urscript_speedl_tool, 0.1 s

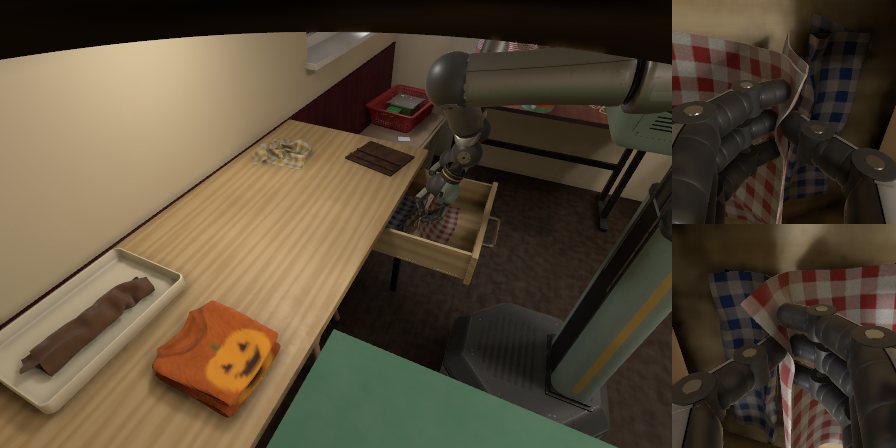R 345 695 1038, -26 95 18, 87 32 -38, 0, tips 0 -7 143, 23 5 145, 0 10 146, -23 6 145. L 272 694 881, -30 95 10, -85 -31 42, 0, tips 0 6 142, 23 -5 145, 0 -11 146, -23 -6 145. Base. Camera 1446, 0 64 77, 100 -1 0

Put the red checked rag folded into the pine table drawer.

speedl(in_tool([-0.002, -0.030, 0.044, 0.06, 0.00, -0.01]), a=5) # right
rq_move(255) # right
set_thumb([0.000, 0.000, 0.000]) # right
set_index([0.000, 0.000, 0.000]) # right
set_middle([0.000, 0.000, 0.000]) # right
set_ring([0.000, 0.000, 0.000]) # right
speedl(in_tool([-0.004, 0.022, 0.047, 0.00, 0.00, 0.00]), a=5) # left
rq_move(254) # left
set_thumb([0.000, 0.000, 0.000]) # left
set_index([0.000, 0.000, 0.000]) # left
set_middle([0.000, 0.000, 0.000]) # left
set_ring([0.000, 0.000, 0.000]) # left
set_base([0.000, 0.000, 0.00])
